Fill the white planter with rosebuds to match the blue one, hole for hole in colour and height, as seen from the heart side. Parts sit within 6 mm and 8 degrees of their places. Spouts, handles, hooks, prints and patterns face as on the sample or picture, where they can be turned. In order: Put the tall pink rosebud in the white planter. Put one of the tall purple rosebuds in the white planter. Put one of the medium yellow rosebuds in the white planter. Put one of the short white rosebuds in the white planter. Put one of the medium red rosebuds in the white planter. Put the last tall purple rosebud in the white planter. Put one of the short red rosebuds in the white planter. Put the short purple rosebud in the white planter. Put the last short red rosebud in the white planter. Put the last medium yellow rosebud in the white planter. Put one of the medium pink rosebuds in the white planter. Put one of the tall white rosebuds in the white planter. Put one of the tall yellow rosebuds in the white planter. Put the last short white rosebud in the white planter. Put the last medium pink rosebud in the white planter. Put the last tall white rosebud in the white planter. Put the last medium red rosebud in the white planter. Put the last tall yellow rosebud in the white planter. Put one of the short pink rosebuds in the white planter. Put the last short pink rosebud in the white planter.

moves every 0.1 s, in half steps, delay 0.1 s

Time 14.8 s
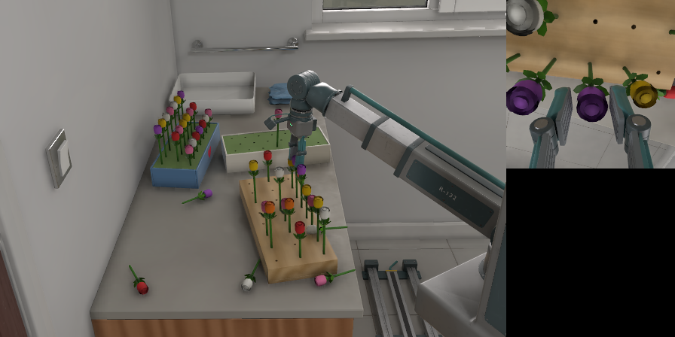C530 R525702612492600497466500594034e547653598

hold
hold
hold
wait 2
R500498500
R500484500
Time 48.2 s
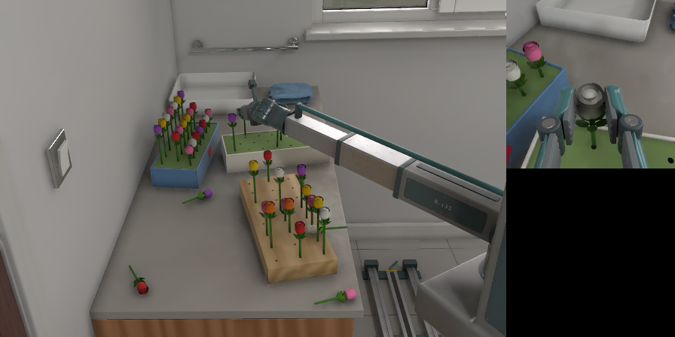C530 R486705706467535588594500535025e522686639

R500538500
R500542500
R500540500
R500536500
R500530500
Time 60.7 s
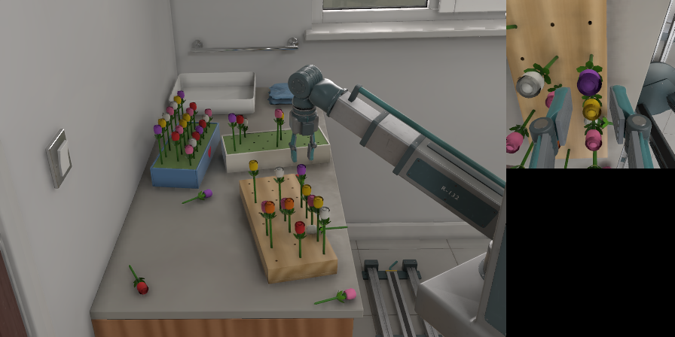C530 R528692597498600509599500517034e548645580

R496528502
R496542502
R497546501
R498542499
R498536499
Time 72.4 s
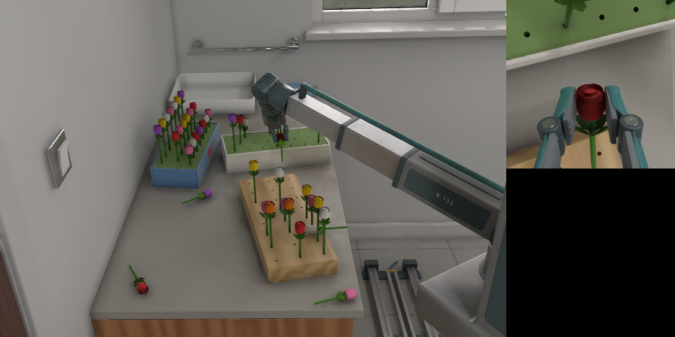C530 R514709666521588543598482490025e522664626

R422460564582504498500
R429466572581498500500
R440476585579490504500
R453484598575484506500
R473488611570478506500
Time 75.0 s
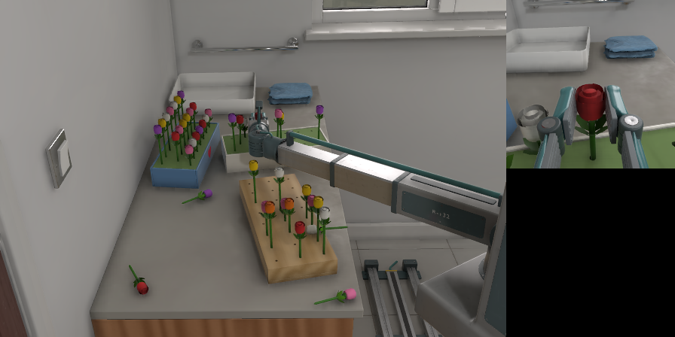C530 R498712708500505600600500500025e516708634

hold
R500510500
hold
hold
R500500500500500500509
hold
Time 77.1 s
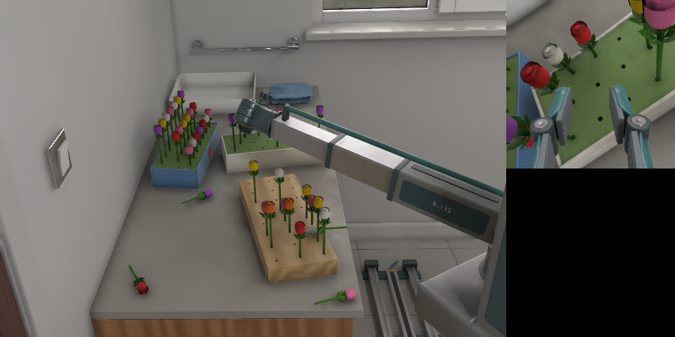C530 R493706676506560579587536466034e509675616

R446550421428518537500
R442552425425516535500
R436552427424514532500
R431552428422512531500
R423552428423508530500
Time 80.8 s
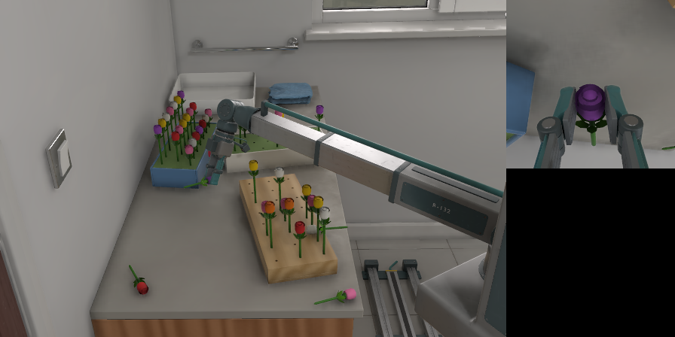C530 R459730639467590470553491416025e497682640

R537382535455568481500
R534388540454568480500
R530398547452568479500
R526408554452568479500
R524414562450566478500
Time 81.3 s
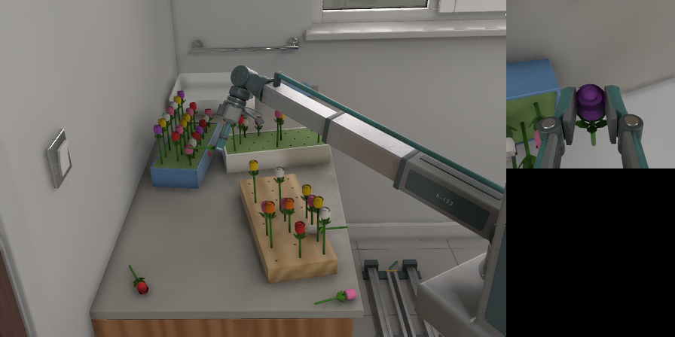C530 R467706648461583460505459409025e507663653

R524422567450564478500
R525428569448562477500
R528434571448560477500
R536442574448558475500
R544450571446558474500
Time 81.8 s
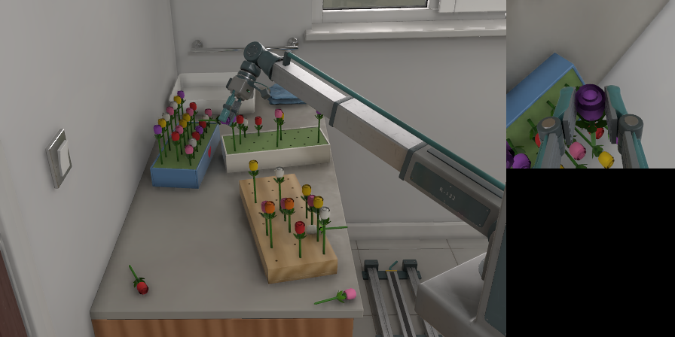C530 R473689661453574452458433439025e515652670

R554460570446556474500
R562468568446554474500
R571478566444552473500
R578488565443550474500
R581498565441548473500
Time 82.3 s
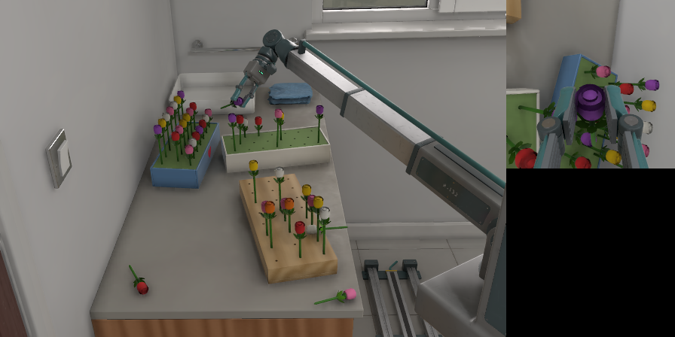C530 R484680676445563445430430490025e529650687

R581506567441546473500
R580514569442544472500
R577520579442542472500
R569528588440540472500
R555542601440538472500
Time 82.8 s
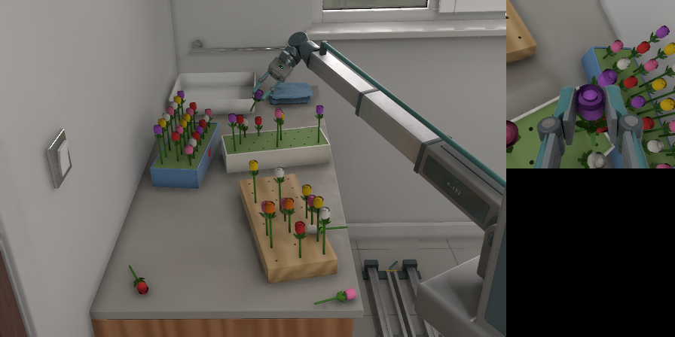C530 R501681691436550442423452542025e549658702

R540558603441534473500
R524578587447530476500
R512592564454524480500
R505584535467518486500
R502562517478512490500
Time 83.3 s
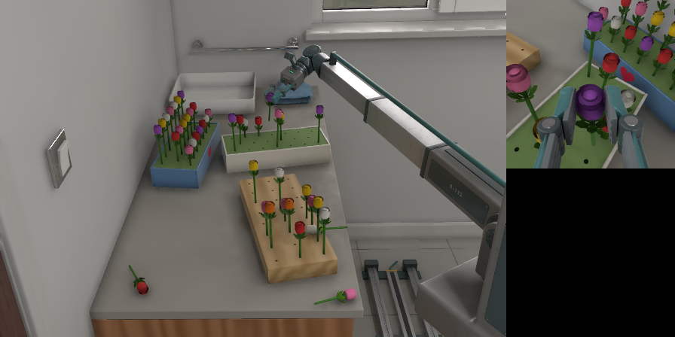C530 R510694710430537440432490573025e560676721

R500534504
R500514500
hold
hold
hold
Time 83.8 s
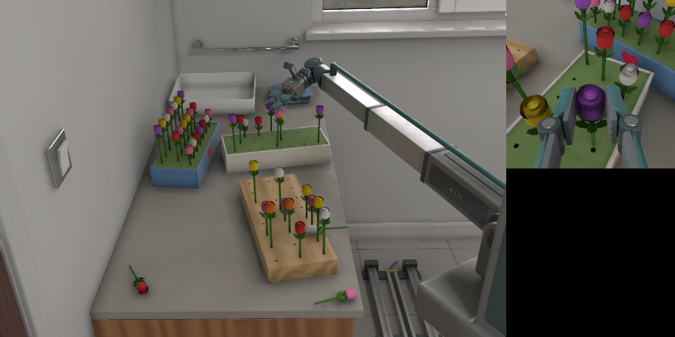C530 R510703712428535440436500577025e561684723

R501506498
R503514499501498498500
R503522499
R502526501
R500532500
R500536500
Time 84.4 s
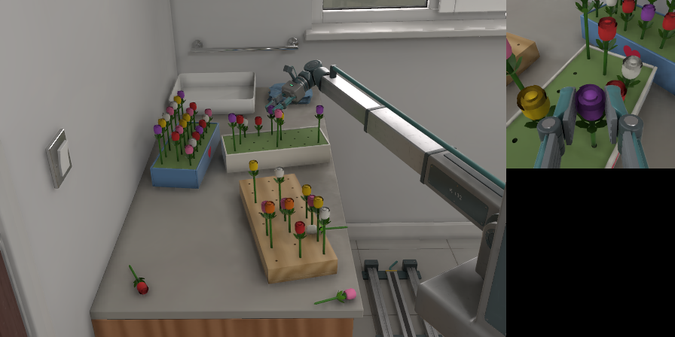C530 R511706712429535439435500576025e561687723

R500540500
R500540500
R500536500
R500530500
hold
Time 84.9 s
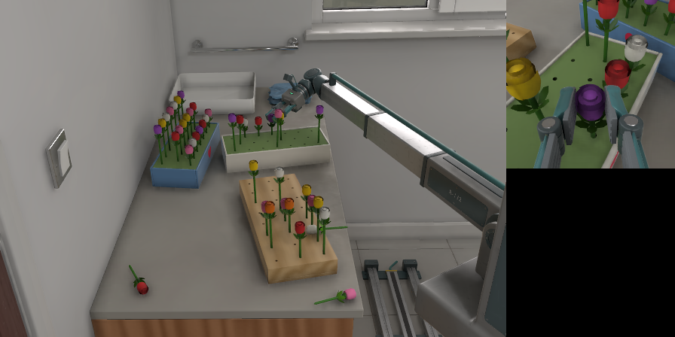C530 R511714712429535439435500576025e561694723

R500508500
hold
hold
R500502500500500500510
hold
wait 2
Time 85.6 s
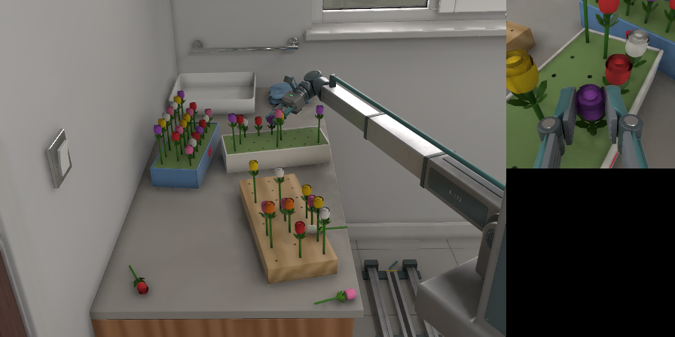C530 R511716712429535439435500576026e561696723

hold
hold
R501494503
R506482506
R515456513
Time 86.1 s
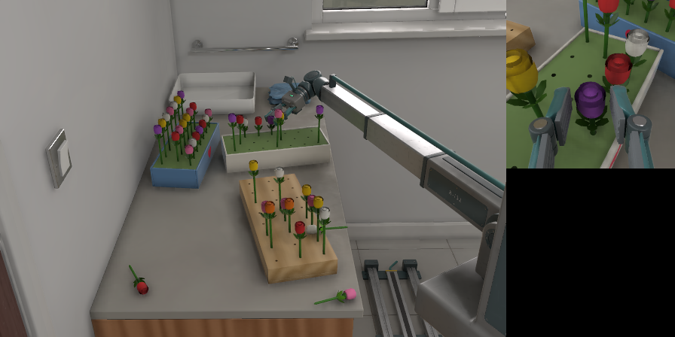C530 R511715712429535439435500576035e561696723

R527428522
R528406520
R522400510
R503404483
R480418447
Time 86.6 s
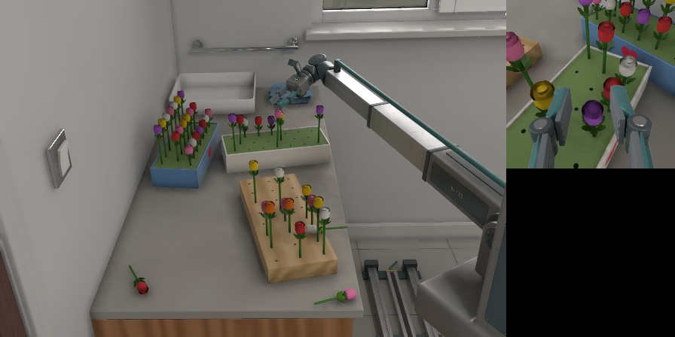C530 R515699715429535440435500576035e564683726

R456436415
R442456393
R435472384500498500500
R435484380501498498500
R434496377506494494500
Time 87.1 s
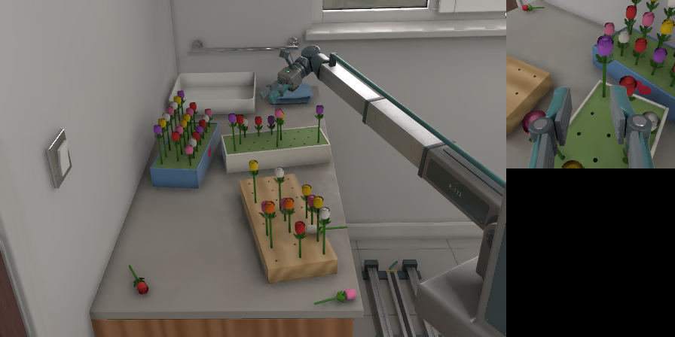C530 R505688696429536439435500576035e557671711

R437504376509492492500
R440510376514488487500
R443516375517484487500
R444520376520482486500
R447528375520482486500
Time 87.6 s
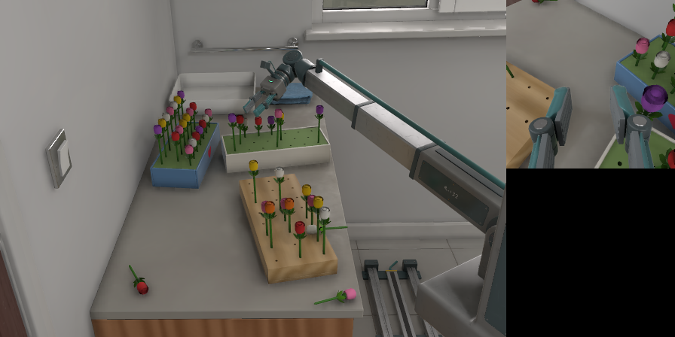C530 R492689670437546438429499571035e542667687

R450532374522480485500
R452536374525478484500
R454538375527476485500
R456540376530476485500
R458542377530474485500
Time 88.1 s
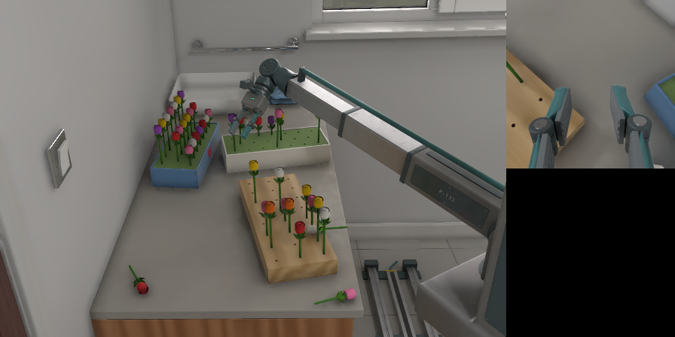C530 R481696643453563439419496558035e525665662

R458544377531472486500
R458546377532470488500
R458546379534470489500
R458546379535468490500
R458546379535468490500
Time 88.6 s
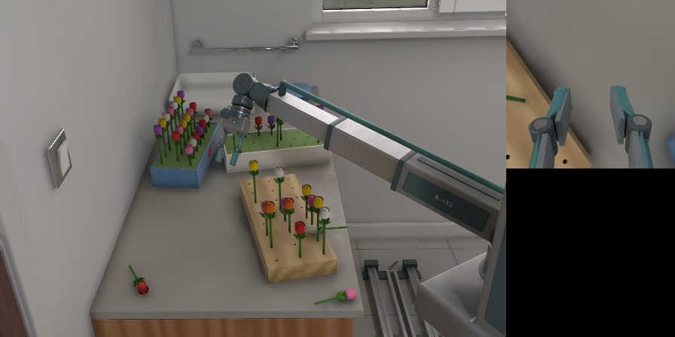C530 R472706617472580448408493539035e508665634

R457546378536466493500
R455544377538466494500
R452540378537466496500
R452538378537466496500
R449536379536464498500
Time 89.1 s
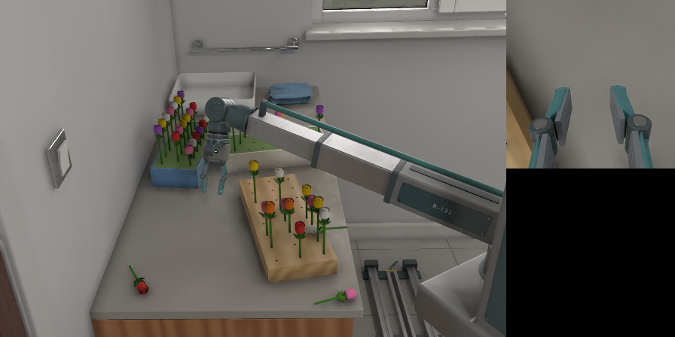C530 R462715591487593467401491513035e492666602

R447534380535464499500
R444530380534464501500
R442526379534466501500
R440522380534466501500
R438518379533466503500
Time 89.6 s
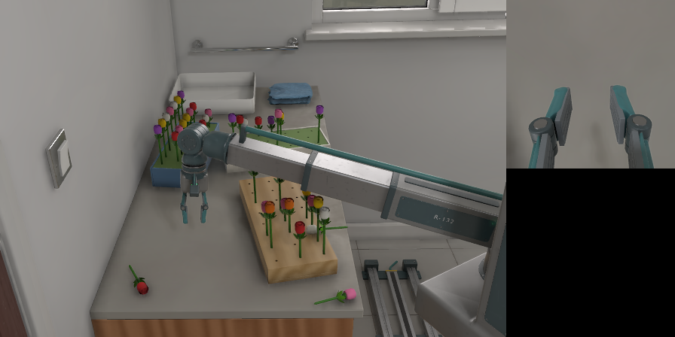C530 R450722566494599489402492484035e479669568

R434516382530466503500
R432516381529468505500
R430514381528470504500
R430514381525472505500
R429516386523474504500
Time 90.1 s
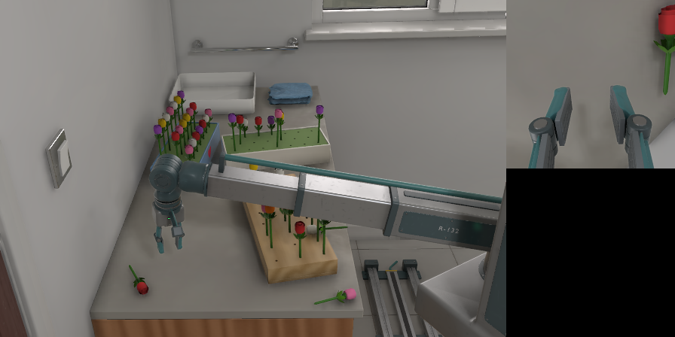C530 R436726540491599510409496460035e467672535

R432522394520476505500
R445528415516482504500
R464532442510488503500
R482528471505492503500
R493516489
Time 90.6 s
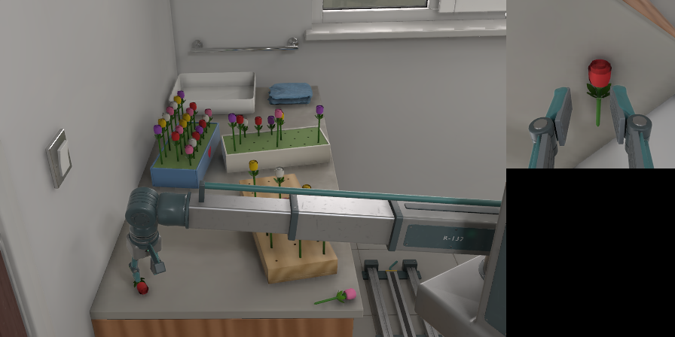C530 R424731522487597521415500447035e457678511

hold
R499502497500500500500
hold
hold
R496510502500504500500
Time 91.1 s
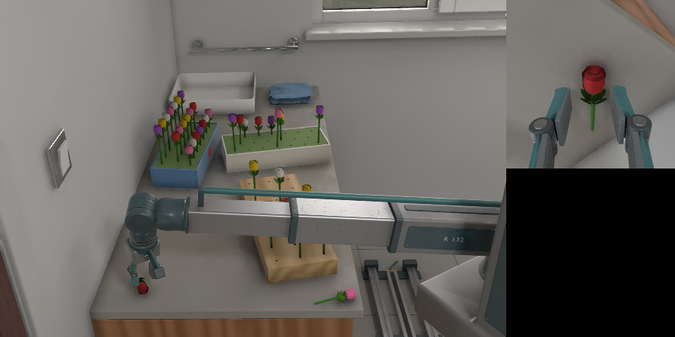C530 R423732521486597522416500446035e456680509

R493520505500508500500
R489530507500508500500
R489536507500508500500
R491536508
R493536508
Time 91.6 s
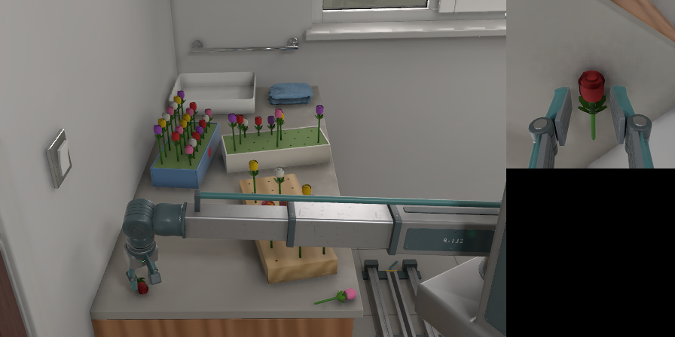C530 R422737522487597522413500450035e454684509

R495530509
R497526505
R498516503
R499510502
hold
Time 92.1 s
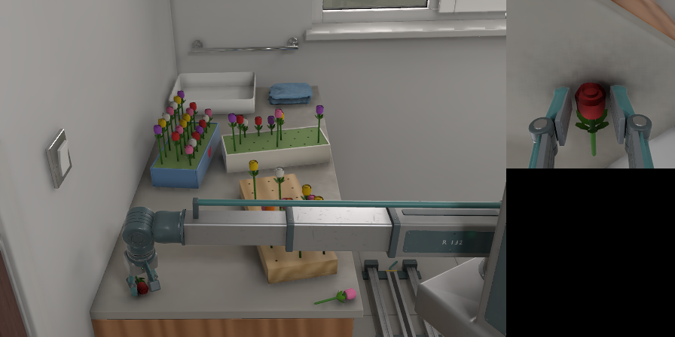C530 R421743523487597522413500450035e453689510

R499500502500500500488
hold
hold
hold
R501498498
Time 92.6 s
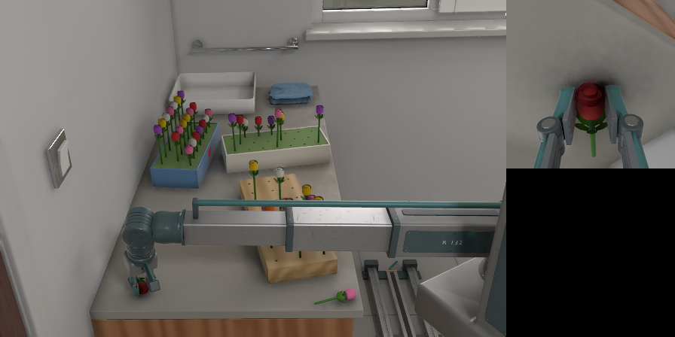C530 R421743523487597522413500450025e453689511

R502486497
R505472496500500500497
R510454510
R516444532498502499500
R522438566494506499500
R527438594487512499500
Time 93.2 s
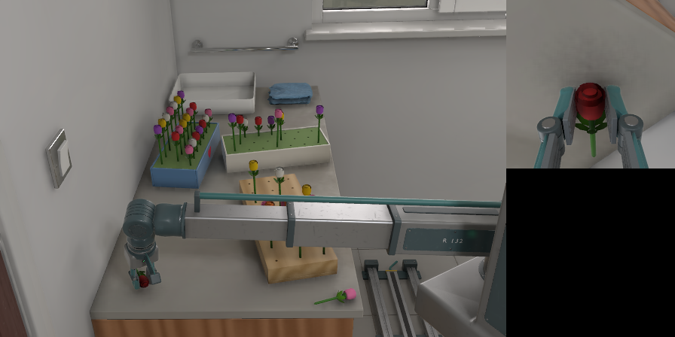C530 R422737525487597522413500451025e454684512

R533442611482518499500
R537448620479522500500
R539452621477526500500
R541454622476528502500
R543454622474528501500
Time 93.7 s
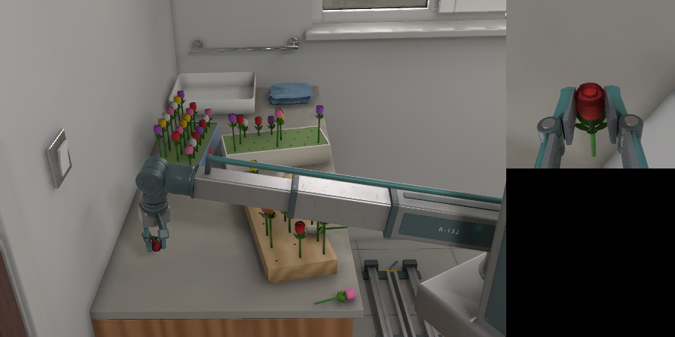C530 R429725547489599512408495462025e459672537

R547454619474530501500
R550454618471530502500
R553452616470532504500
R556450615467532504500
R558450612467534504500
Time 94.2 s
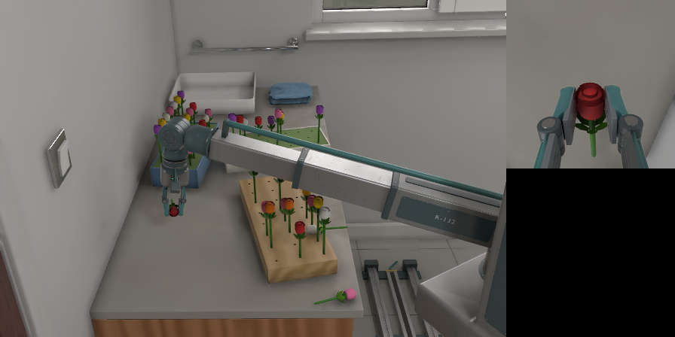C530 R439715572488599494402487485025e469663568

R559450610467534504500
R562450609467534506500
R565448608466534508500
R566450607466536508500
R566448607466536511500
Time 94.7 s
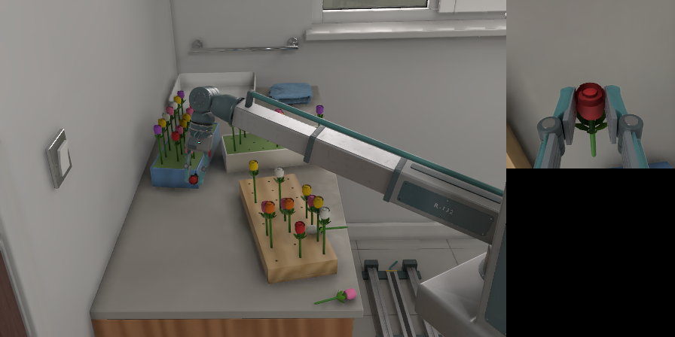C530 R452704596480594474402483514025e485656599

R567448605466536511500
R568448606465536512500
R571448605465534512500
R571450605466534515500
R571450605466534515500
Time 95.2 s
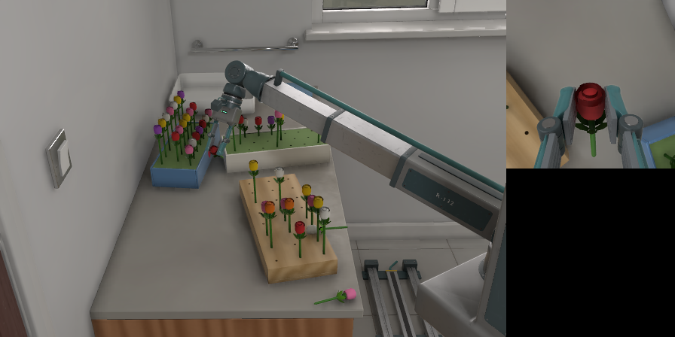C530 R467693618463583458412482543025e506652627

R571450605468534516500
R571450605468532516500
R570452607469530517500
R570452607471530518500
R569454609473530519500
